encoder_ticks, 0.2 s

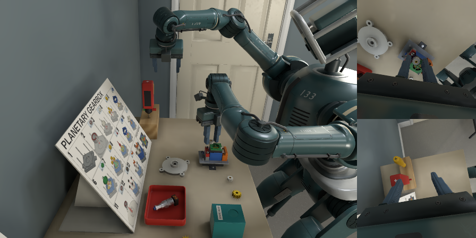R joints 132 9 -128 58 -64 111 -55, 526 -198 285, -5 -50 -87, -100 8 1, 70. L joints 94 12 -85 102 -85 95 -162, 376 -25 83, 0 1 -100, -95 -30 -1, 28. Torso joints 315. Base. Camera 577 743 576, -9 -88 -47, -100 9 3
3554,2145,595,2707,1321,3314,1425,70,3123,2181,1077,3204,1083,3129,201,28,315,0,0,2048

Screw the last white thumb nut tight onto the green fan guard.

3554,2145,595,2707,1321,3315,1425,70,3137,2184,1089,3204,1100,3141,245,28,315,0,0,2048
